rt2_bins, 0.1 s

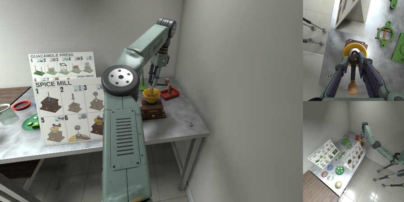R 841 -95 220, -5 22 -98, 97 24 0, 25. Base. Head -7 37. Camera 243 -11 542, 80 -10 -60, -12 -99 0

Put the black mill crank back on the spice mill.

0 128 128 128 128 128 128 229 128 128 128 128 128
